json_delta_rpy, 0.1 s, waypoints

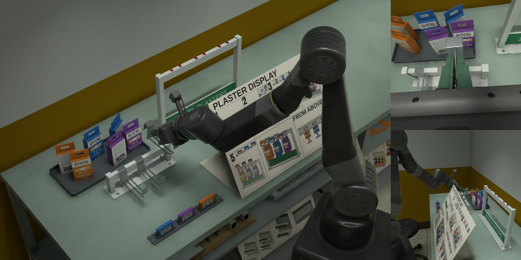R 613 102 171, 78 -17 -60, -28 -96 -9, 3. Base. Camera -143 1178 1363, 37 -64 -67, -87 -49 -2

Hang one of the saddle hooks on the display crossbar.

{"arm": {"position": {"x": 6.8, "y": -16.7, "z": 107.6}, "rotation": {"roll": 2.3, "pitch": -6.6, "yaw": 4.4}, "grip": 0.00}}
